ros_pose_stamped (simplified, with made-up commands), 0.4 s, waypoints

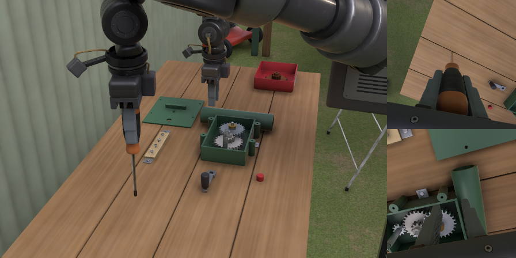R 467 -163 101, 0 0 -100, 7 -100 0, 30. L 451 390 294, 0 0 -100, 30 -95 0, 29. Base. Camera 98 1060 721, 29 -82 -49, -94 -33 -1
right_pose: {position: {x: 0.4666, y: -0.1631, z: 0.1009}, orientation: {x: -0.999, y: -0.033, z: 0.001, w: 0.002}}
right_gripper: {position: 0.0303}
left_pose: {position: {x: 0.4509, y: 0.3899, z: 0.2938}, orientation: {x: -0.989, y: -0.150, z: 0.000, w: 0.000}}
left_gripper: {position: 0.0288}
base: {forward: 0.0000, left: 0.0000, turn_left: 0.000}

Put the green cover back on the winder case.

right_pose: {position: {x: 0.5962, y: -0.2343, z: 0.0882}, orientation: {x: -0.999, y: -0.043, z: 0.001, w: 0.001}}
left_pose: {position: {x: 0.4508, y: 0.3902, z: 0.2932}, orientation: {x: -0.989, y: -0.150, z: 0.000, w: 0.000}}
left_gripper: {position: 0.0004}
